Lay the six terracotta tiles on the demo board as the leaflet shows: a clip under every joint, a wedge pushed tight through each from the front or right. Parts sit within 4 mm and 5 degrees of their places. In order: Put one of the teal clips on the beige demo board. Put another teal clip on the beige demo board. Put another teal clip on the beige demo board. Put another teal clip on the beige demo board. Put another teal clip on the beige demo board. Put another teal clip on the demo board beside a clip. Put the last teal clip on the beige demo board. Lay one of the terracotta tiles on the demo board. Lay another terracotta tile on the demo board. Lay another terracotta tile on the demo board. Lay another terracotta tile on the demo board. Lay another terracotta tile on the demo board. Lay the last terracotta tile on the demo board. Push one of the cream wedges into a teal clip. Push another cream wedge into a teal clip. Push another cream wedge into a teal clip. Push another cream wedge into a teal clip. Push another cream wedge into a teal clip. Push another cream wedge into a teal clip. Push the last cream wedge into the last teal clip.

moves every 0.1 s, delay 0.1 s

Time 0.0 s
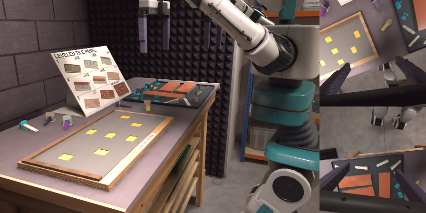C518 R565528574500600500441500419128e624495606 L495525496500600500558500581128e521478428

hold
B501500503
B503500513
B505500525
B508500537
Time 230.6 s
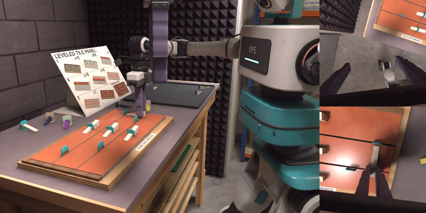C518 R481586486500600500536500593014e522528548 L498525376500600500492500600128e561478340

R500500500
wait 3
R500500500500500501500
R499501501
R497501502
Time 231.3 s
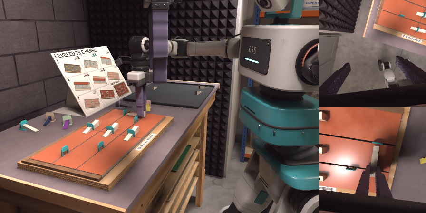C518 R481585486500600500536500593014e522528548 L498525376500600500492500600128e561478340

R496500502
R495500501
R495500501
R495500502
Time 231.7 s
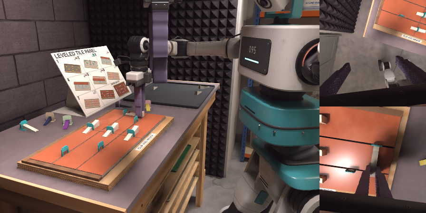C518 R479586487500600500536500593014e522528548 L498525376500600500492500600128e561478340

R495500502
R496500502
R496500502
R495501502
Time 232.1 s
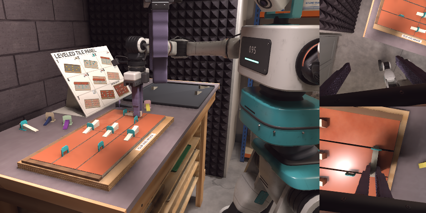C518 R477586488500600500536500593014e522528548 L498525376500600500492500600128e561478340

R495501501
R495501501
R495501502
R495501502
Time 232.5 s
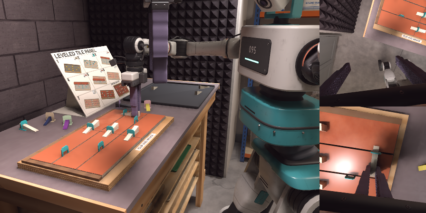C518 R475586489500600500536500593014e522528547 L498525376500600500492500600128e561478340

R495501502
R496501502
R496501502
R495501502
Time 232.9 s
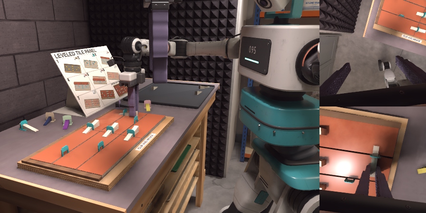C518 R473587490500600500536500593014e521528546 L498525376500600500492500600128e561478340

R494501502500500501500
R495501502
R496501502
R495501502
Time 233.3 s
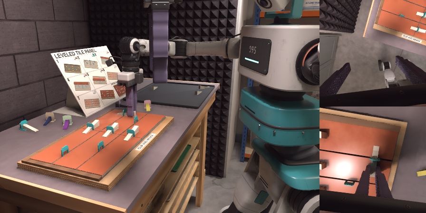C518 R471587490499600500536500593014e521528546 L498525376500600500492500600128e561478340

R495501502501500501500
R494501502
R493500503
R499501500500500501500
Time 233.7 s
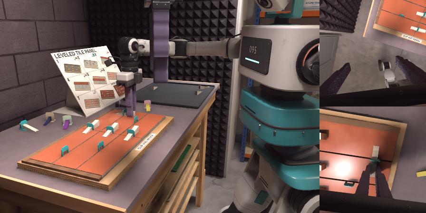C518 R471587490500600500536500593014e521528545 L498525376500600500492500600128e561478340

hold
hold
hold
hold
hold
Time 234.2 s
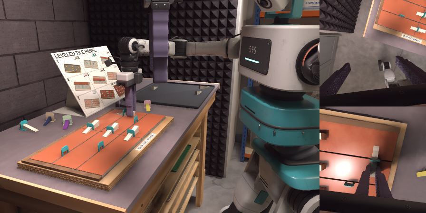C518 R471587490500600500536500593014e521528545 L498525376500600500492500600128e561478340

R499501501500500501518
hold
hold
hold
hold
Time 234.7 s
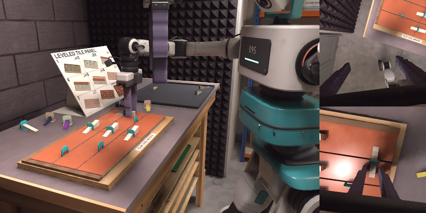C518 R470587491499600500536500593032e521528546 L498525376500600500492500600128e561478340

hold
R500494500
R500488500
R503480503500502500500
